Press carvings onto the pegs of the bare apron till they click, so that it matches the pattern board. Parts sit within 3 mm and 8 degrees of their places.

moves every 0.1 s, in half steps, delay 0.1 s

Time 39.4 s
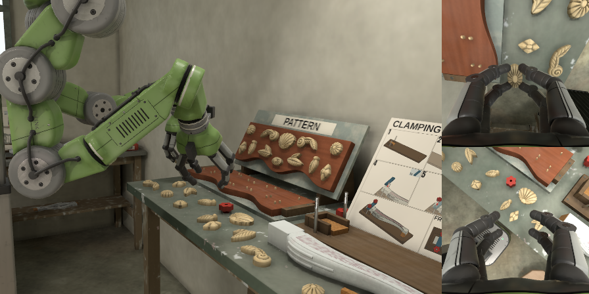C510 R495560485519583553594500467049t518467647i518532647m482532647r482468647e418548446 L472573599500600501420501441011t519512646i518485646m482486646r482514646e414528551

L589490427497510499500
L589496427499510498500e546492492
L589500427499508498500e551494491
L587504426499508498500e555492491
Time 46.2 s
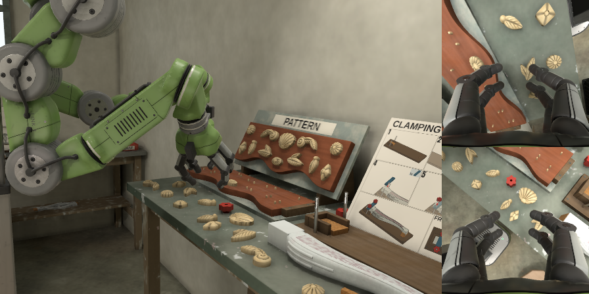C510 R495560485519583553594500467049t518467647i518532647m482532647r482468647e417547446 L484573567505600493400504495043t518530646i518470647m482471647r482528647e415528543

L461560504510514508500
L482548501505506504500
L493532500
L497516499
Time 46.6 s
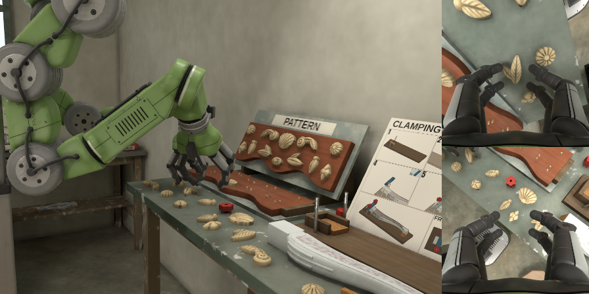C510 R495560485518583553594500467049t518467647i518532647m482532647r482468647e417547446 L477584568500600500400500505042t518529646i518471647m482471647r482529647e407535539

hold
hold
L497500499t500501500i500499500m500499500r500501500
L500504500
L500508500
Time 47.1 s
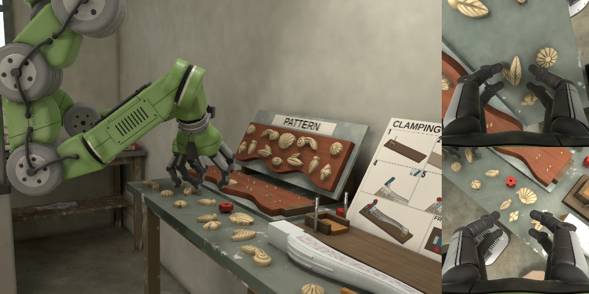C510 R495560485518583553594500467049t518467647i518532647m482532647r482468647e417547446 L476586568500600500400500505042t518529646i518471647m482471647r482529647e406536539

L500510500
L500510500500502500500
L500510500
L499510498
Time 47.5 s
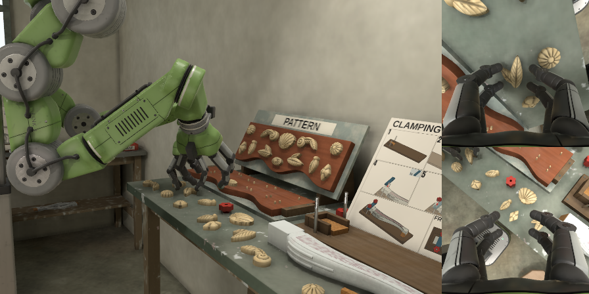C510 R495560485518583553594500467049t518467647i518532647m482532647r482468647e417547446 L477588569500600500400500506043t518530646i518471647m482470647r482530647e407537539

L499510498
L500508500
L498510501
L497510499
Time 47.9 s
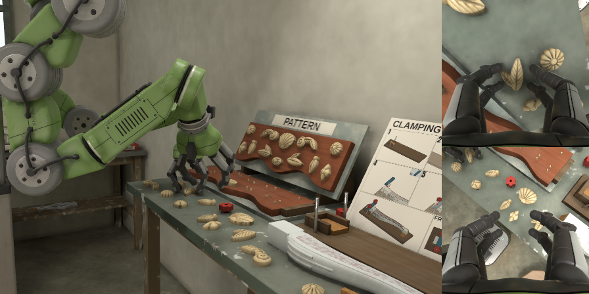C510 R495560485518583553594500467049t518467647i518532647m482532647r482468647e417547446 L477590569500600500400500506043t518530646i518471647m482470647r482530647e407538539

hold
Li500499500
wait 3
L498498501i500499500r500501500
L499498503
L500502504
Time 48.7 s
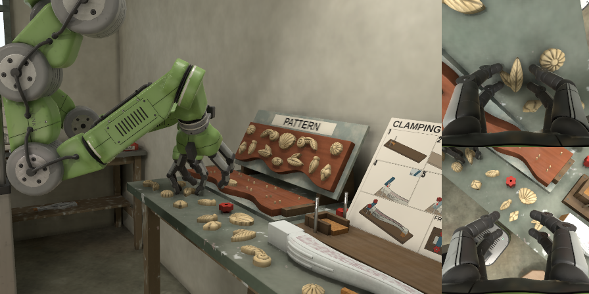C510 R495560485519583553594500467049t518467647i518532647m482532647r482468647e417547446 L477591569500600500400500506043t518530646i518470647m482470647r482530647e406538539

L500504504
hold
Lm500499500
Lr500499500
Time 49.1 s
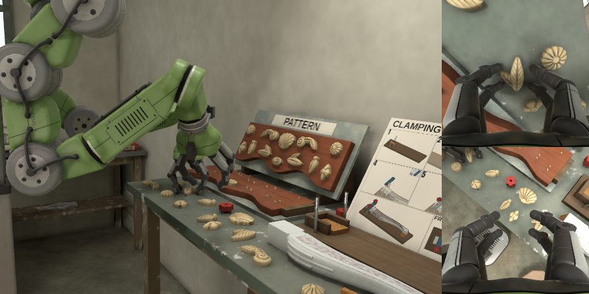C510 R495560485519583553594500467049t518467647i518532647m482532647r482468647e417547446 L477591570500600500400500506044t518530646i518470646m482470646r482530646e407538539

hold
Lt500495500i500505500m500505500r500495500
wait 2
L499502498t500496500i500505500m500505500r500496500
Lt500496500i500505500m500505500r500496500
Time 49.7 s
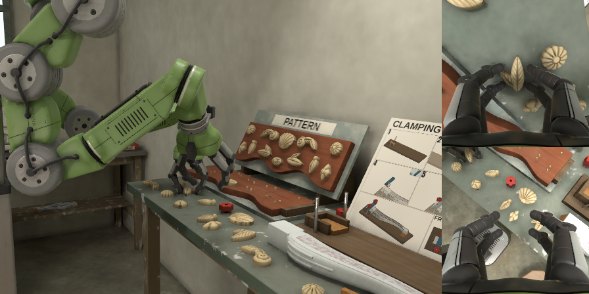C510 R495560485519583553594500467049t518467647i518532647m482532647r482468647e417547446 L477591570500600500400500506035t518525646i518474646m482475646r482527646e407539539

Lt500496500i500505500r500496500
L497502499t500496500i500505500m500505500r500496500
Lt500496500i500505500m500505500r500496500
Lt500496500i500505500r500496500
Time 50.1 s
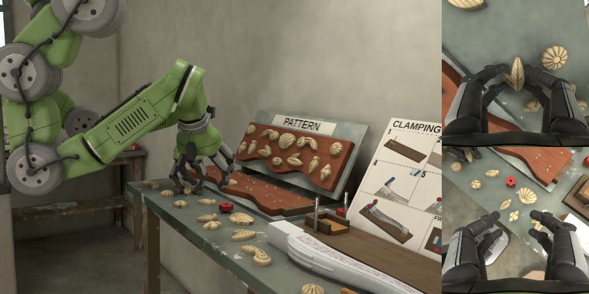C510 R495560485518583553594500467049t518467647i518532647m482532647r482468647e417547446 L477591570500600500400500506025t518520646i518479646m482480646r482522646e407538539

Lt500498500i500505500m500499500r500496500
Lt500501500i500505500r500501500
Li500505500r500501500
Li500505500
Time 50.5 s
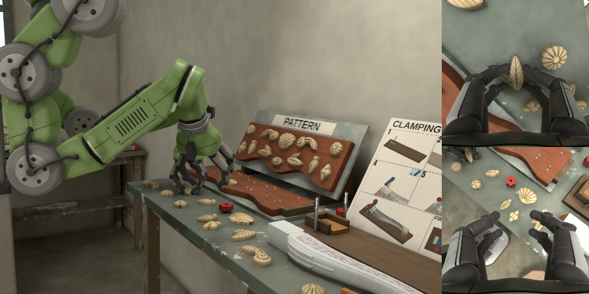C510 R495560485519583553594500467049t518467647i518532647m482532647r482468647e417547446 L477591570500600500400500506018t518518646i518484646m482479646r482521646e407539539

Li500505500
Li500505500
Lt500496499i500505498m500505499r500495499
Lt500491497i500511495m500513496r500487496
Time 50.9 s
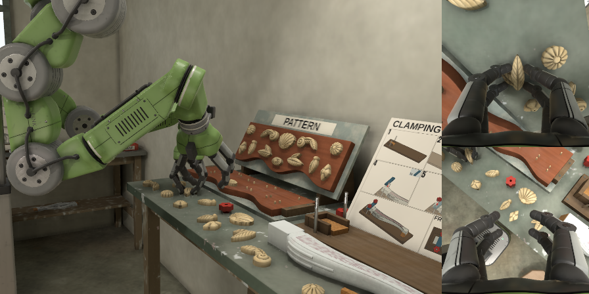C510 R495560485518583553594500467049t518467647i518532647m482532647r482468647e417547446 L477591570501600500400501506017t518520647i518487647m482479646r482522646e407538539

L497502499501498502500t500486495i500518491m500519493r500481493
L499490498t500486494i500518491m500517493
L501470497500500500500
L509446495500496500500t500489496i500515494m500512496r500488496
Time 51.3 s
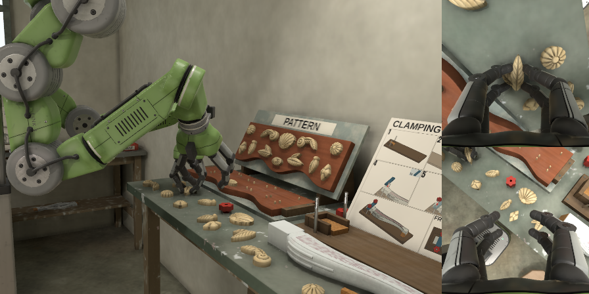C510 R495560485518583553594500467049t518467647i518532647m482532647r482468647e417547446 L477589570500600500400500505013t518518646i518489646m482484645r482517645e407538540

L519424493500486500500t500491497i500512495m500509497r500491497
L542428485500476500500t500490496i500514494m500511496r500489496
L573450474500466500500t500488496i500516493m500514495r500487496
Re500498500 L594472466500460500500t500487495i500518492m500516494r500485495e580470511
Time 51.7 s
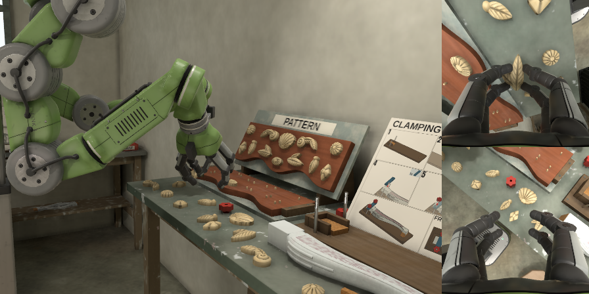C510 R495560485519583553594500467049t518467647i518532647m482532647r482468647e417547446 L484576567500600500400500492013t519518646i518488646m482483646r482517645e412531541

L603486465500458500500e586474508
L604498464499458498500e586474505
L602502464499460498500
L594504466501470497500
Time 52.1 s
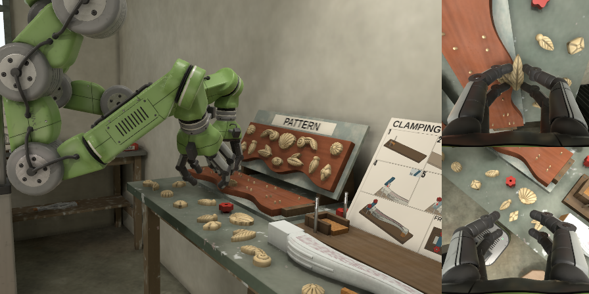C510 R495560485518583553594500467049t518467647i518532647m482532647r482468647e417547446 L507574559498600500408499461013t519518646i518489646m482484646r482517646e431524543

L580506470500482496500
L557510478500490496500
L531514489
L513514495
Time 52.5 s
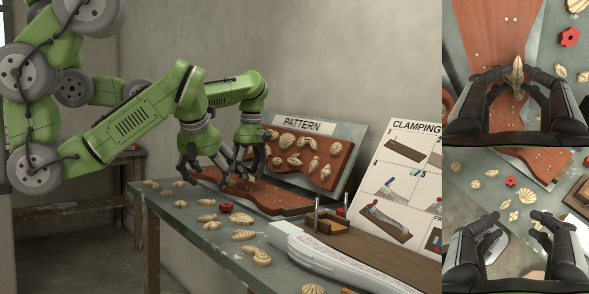C510 R495560485518583553594500467049t518467647i518532647m482532647r482468647e417547446 L522575554499600500414499449013t519518646i518489646m482484646r482517646e446518542

L503510498t500489496i500515493m500512495r500488495
Lt500491497i500512495m500509497r500492497
hold
Lr500491497
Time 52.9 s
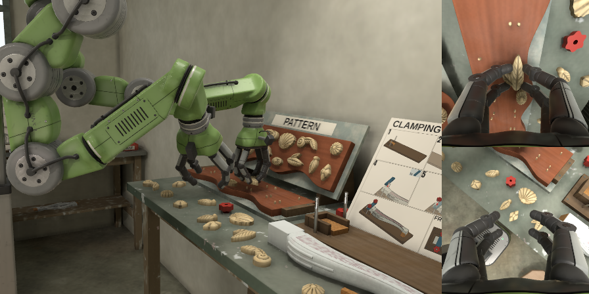C510 R495560485518583553594500467049t518467647i518532647m482532647r482468647e417547446 L524577553500600500414500449013t519518646i518488646m482483646r482517646e448518542

hold
L498498501
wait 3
L497498502
hold
hold
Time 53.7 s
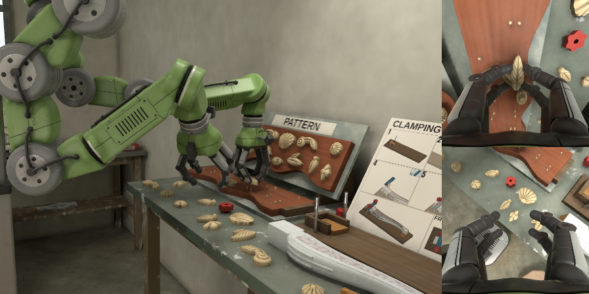C510 R495560485518583553594500467049t518467647i518532647m482532647r482468647e417547446 L524577554500600500414500449013t519518646i518489646m482483646r482518646e447519542

hold
L497504499
L496510500500498500500
L496514500
L498514501
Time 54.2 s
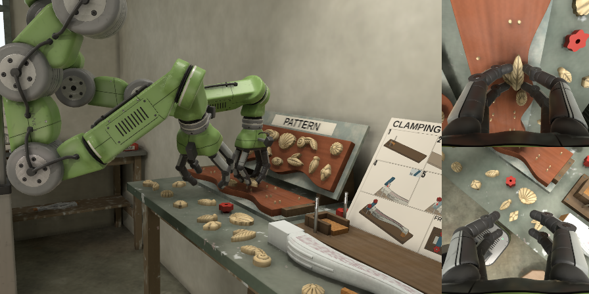C510 R495560485518583553594500467049t518467647i518532647m482532647r482468647e417547446 L523579554500600500414500449013t519518646i518489646m482483646r482518646e447519542

L498516501
L497518499
L497516499502500499500
L496514500t499490496m501511496r501490496
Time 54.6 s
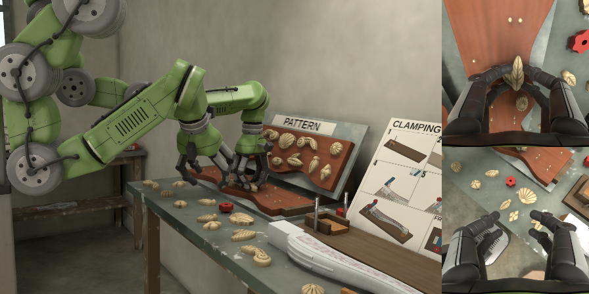C510 R495560485518583553594500467049t518467647i518532647m482532647r482468647e417547446 L523582554500600500414500449013t519518646i518488646m482483646r482518646e447521542

Lt499489496i501513494m501512495r501489496
Lt500488495i501515493m501514494r501487495
Lt500487495i501517492m501516494r501485495
Lm501515494
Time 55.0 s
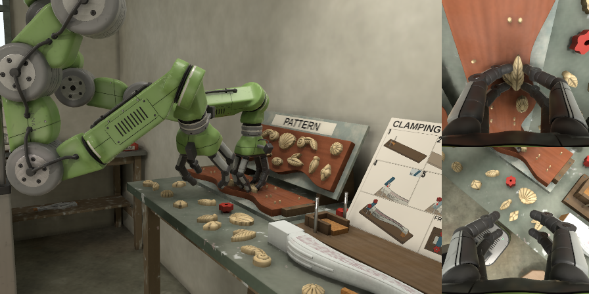C510 R495560485518583553594500467049t518467647i518532647m482532647r482468647e417547446 L523583554501600500414501449013t518518646i518489646m482484645r482517645e447521542

Lt500490496i500513495m500511496r500489496
L497504499t500497499i500504499m500504499r500496499
L497502499t500501500i500499500m500499500r500501500
L499500498t500501500m500499500r500501500
L500498496t500502500i500498500m500498500r500502500
L501494495t500502500i500497500m500498500r500502500
L501488495t500506500i500492500m500494500r500506500
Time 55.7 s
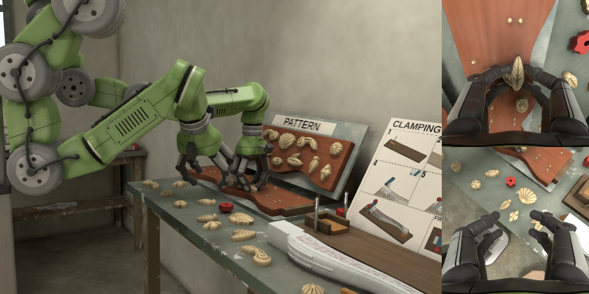C510 R495560485518583553594500467049t518467647i518532647m482532647r482468647e417547446 L524583553500600501414500449017t519520646i518487646m482481646r482520646e447521542

L500478496t500507500i500485500m500491500r500508500
L498472497i500488500m500491500r500507500
L498480497i500492501m500496501r500503501
hold
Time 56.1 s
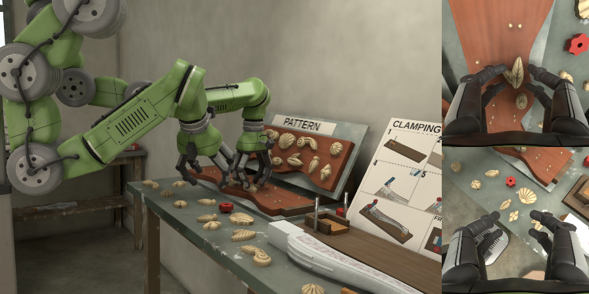C510 R495560485518583553594500467049t518467647i518532647m482532647r482468647e417547446 L524579553500600501414501449035t519527646i518476646m482473646r482527646e447519541

L498498501
hold
L498498501t500498500i500503500m500503500r500497500
L498490501497500499500t500496500i500505500m500505500r500495500
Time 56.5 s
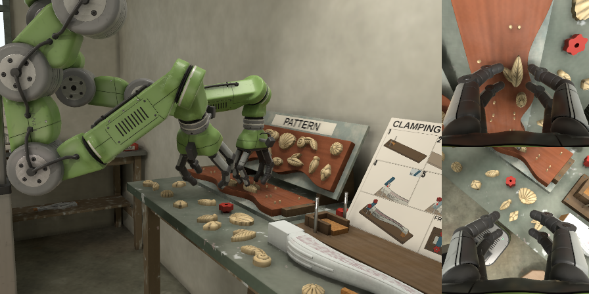C510 R495560485518583553594500467049t518467647i518532647m482532647r482468647e417547446 L524578552500600501414500449039t519528646i518473647m482472647r482527647e448519541

L496486500496500498500i500505500m500505500r500495500
L496488500494500497500t500496500i500505500m500505500r500495500
L496494500490500494500t500496500i500505500m500505500r500495500
L496496500489500493500t500496500i500505500m500505500r500495500
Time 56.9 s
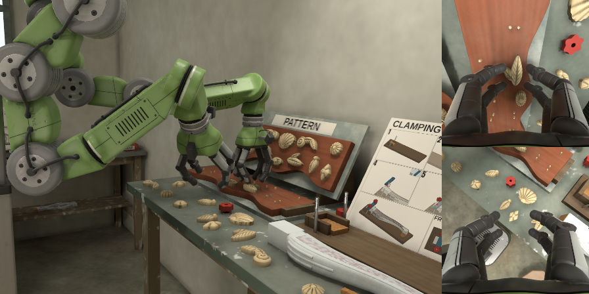C510 R495560485518583553594500467049t518467647i518532647m482532647r482468647e417547446 L524576552501600498414500449030t519524646i518478647m482477647r482522647e447518542

L496498500486500492500t500496500i500505500m500505500r500495500
L497496502483500491500t500496501i500505500m500505500r500495500
L494496501483500491500t500496501i500505500m500505500r500495500
L495496503484500489500t500496500i500505500m500505500r500495500
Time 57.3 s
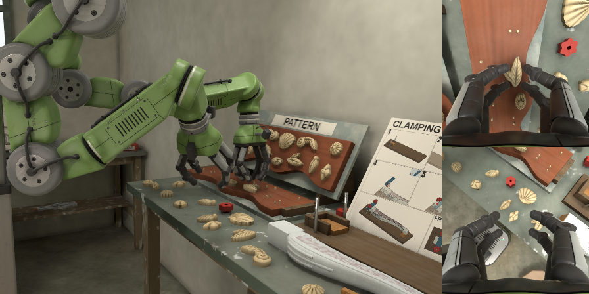C510 R495560485518583553594500467049t518467647i518532647m482532647r482468647e417547446 L524576552507599487414500449019t519519646i518483647m482483647r482517647e444520544

L494498501484500489500t500494500i500505500m500505500r500495500
L494498501483500491500t500494500i500505500m500505500r500494500
L496498500484500493500t500495500i500505500m500505500r500494500
L497504502487500494500t500494500i500505500m500505500r500494500
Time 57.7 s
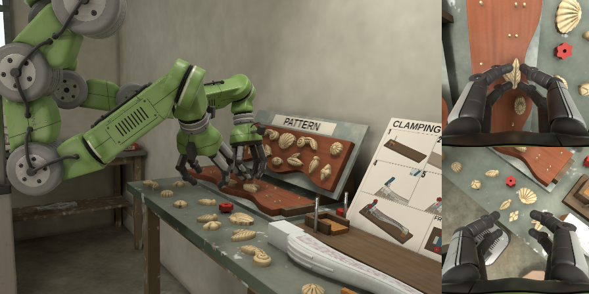C510 R495560485518583553594500467049t518467647i518532647m482532647r482468647e417547446 L523575552515596475414500449007t519512647i518489647m482489647r482511647e440522547

L497510502490500494500t500494500i500505500m500506500r500495500
L497516499t500495500i500504500
L497498499500500500500t500496498i500507497m500507497r500492497
Lt500492496i500513494m500513494r500487494
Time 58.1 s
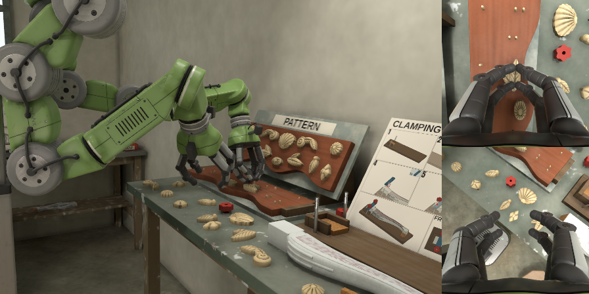C510 R495560485518583553594500467049t518467647i518532647m482532647r482468647e417547446 L523577552518593468414499449000t519507647i518493647m482493648r482507648e438524548

Lt500489495i500517492m500517492r500483492
Lt500488494i500518491m500518491r500482490
hold
Lt500490494i500516492m500516491r500484491
R516498484498502501500 Lt500497498i500505497m500505497r500495497
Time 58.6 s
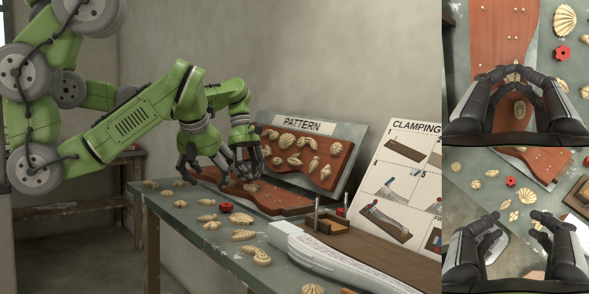C510 R495560485518583553594500467049t518467647i518532647m482532647r482468647e417547446 L523576552518593469414499449000t519505646i518495647m482494647r482505647e438523548

R544498460496508500500 Lt500498499i500505498r500496498
R566498443491522501500 Li500504498m500504498
R577498434485540502500
R579496433481550499500 Lt500497498
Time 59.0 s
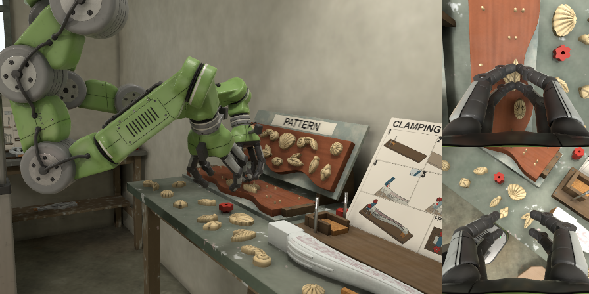C510 R504560478522585549592500460049t518467646i518533647m482533647r482467647e425547449 L523576552518593469414499449000t519507647i518494647m482494646r482506647e438523548

R574496436481556495500e546516496 Le500498500
R567496440483558491500
R566496443486560487500 Li500504498r500496498
R571496440488558484500 Lt500497499m500504498
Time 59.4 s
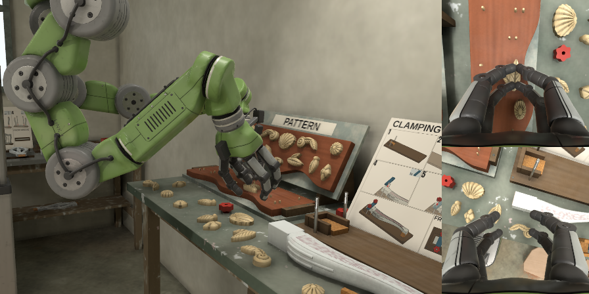C510 R523560461540589523565490424050t518467646i518533647m482533647r482467647e436550448 L523576552518593469414499449000t519507646i518494646m482494647r482506647e438523548

R577496434489556481500
R575496435493546483500 Lt500498499
R570498438496532486500
R555498452497518490500 Lr500496498
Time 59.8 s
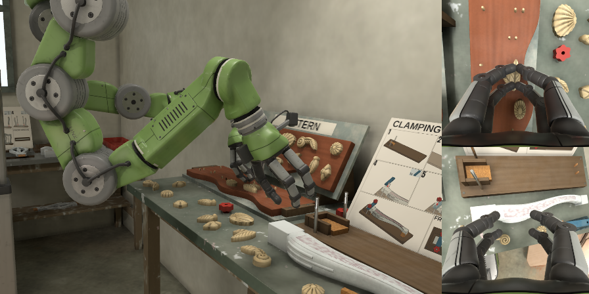C510 R538559449553585502534481408050t518467646i518533647m482533647r482467647e443551448 L523576552518593469414499449000t519507646i518494646m482493646r482506647e438523548

R536496467497508495500
R519496482
R505498493
hold
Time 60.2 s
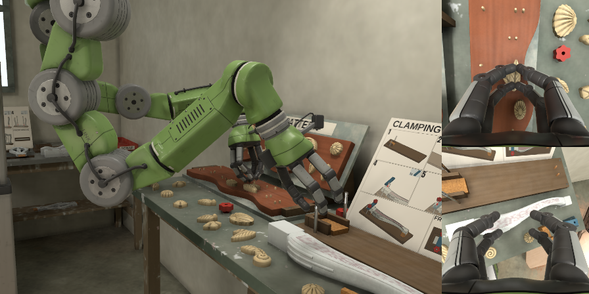C510 R548559440556583497526479406050t518467646i518533647m482533647r482467647e450552447 L523576552518593469414499449000t519507646i518494646m482494646r482506646e438523548

hold
hold
hold
L499500498499500498500
L499504498m500503498
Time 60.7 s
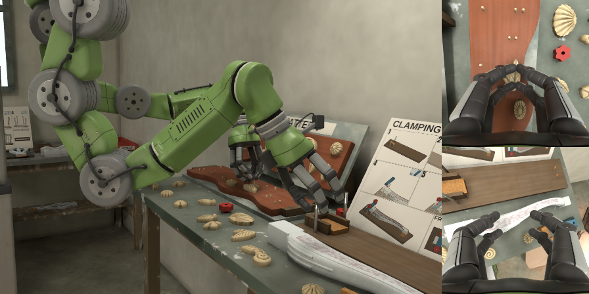C510 R548559440556583496526478406050t518467646i518533647m482533647r482467647e450552447 L523576552518593469414499449000t519507646i518494646m482494646r482506646e438523548

L497512499499500498500
L497516499r500497498
L497520499r500497498
L496524500
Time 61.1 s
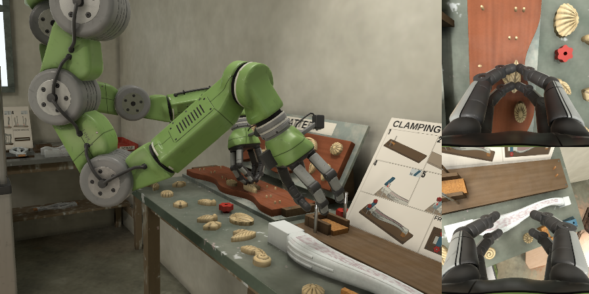C510 R548559440556583496526478406050t518467646i518533647m482533647r482467647e450552447 L523578552519593468414500449000t519507646i518494646m482493645r482506646e438524548

L496530500
L496532500
L496532500m500503500
Li500503498
